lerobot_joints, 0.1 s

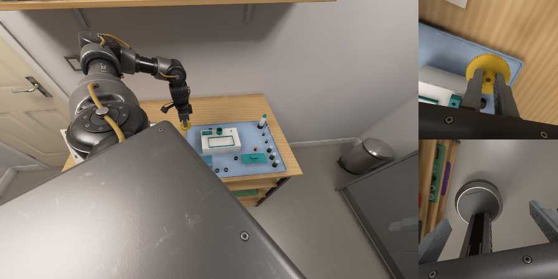R joints 125 33 -106 130 -74 25 -173, 408 -206 393, 0 0 -100, 0 -100 0, 110. L joints 83 84 -109 106 -65 -7 85, 336 568 128, 0 -1 -100, 43 91 0, 16. Torso joints 898. Base. Head 52 54. Camera 95 58 734, 37 46 -81, 78 -62 0
{"right_j1.pos": 124.9, "right_j2.pos": 32.6, "right_j3.pos": -105.6, "right_j4.pos": 130.4, "right_j5.pos": -73.7, "right_j6.pos": 24.6, "right_j7.pos": -172.5, "right_grip.pos": 100, "left_j1.pos": 83.4, "left_j2.pos": 84.2, "left_j3.pos": -109.5, "left_j4.pos": 105.9, "left_j5.pos": -64.9, "left_j6.pos": -7.3, "left_j7.pos": 85.0, "left_grip.pos": 15, "t1.pos": 897.7, "forward.pos": 0.0, "left.pos": 0.0, "turn_left.pos": 0.0, "pan.pos": 51.5, "tilt.pos": 53.9}

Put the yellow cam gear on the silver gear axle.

{"right_j1.pos": 124.9, "right_j2.pos": 32.6, "right_j3.pos": -105.6, "right_j4.pos": 130.5, "right_j5.pos": -73.7, "right_j6.pos": 24.6, "right_j7.pos": -172.5, "right_grip.pos": 100, "left_j1.pos": 81.5, "left_j2.pos": 91.2, "left_j3.pos": -109.3, "left_j4.pos": 102.0, "left_j5.pos": -62.4, "left_j6.pos": -5.6, "left_j7.pos": 83.3, "left_grip.pos": 9, "t1.pos": 897.7, "forward.pos": 0.0, "left.pos": 0.0, "turn_left.pos": 0.0, "pan.pos": 51.4, "tilt.pos": 53.9}
